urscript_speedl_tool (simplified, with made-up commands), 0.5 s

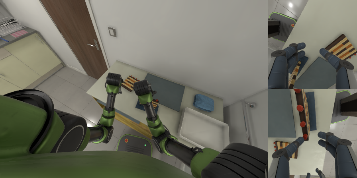R 68 611 327, 0 100 0, -35 0 -94, 35, tips 0 -30 148, 12 22 147, -12 22 147. L -121 644 413, 0 100 0, -5 0 100, 35, tips 0 27 145, 12 -25 146, -12 -25 147. Base. Camera 834, 0 84 54, 100 0 0

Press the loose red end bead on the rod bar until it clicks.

right: speedl(in_tool([-0.001, 0.001, -0.001, 0.00, 0.00, 0.00]), a=5)
right: rq_move(197)
right: set_thumb([0.000, 0.016, -0.005])
right: set_index([0.000, 0.000, 0.000])
right: set_middle([0.000, 0.000, 0.000])
left: speedl(in_tool([0.000, -0.001, 0.000, 0.00, 0.00, 0.00]), a=5)
left: rq_move(184)
left: set_thumb([0.000, 0.000, 0.000])
left: set_index([0.000, 0.000, 0.000])
left: set_middle([0.000, 0.000, 0.000])
set_base([0.000, 0.000, 0.000])
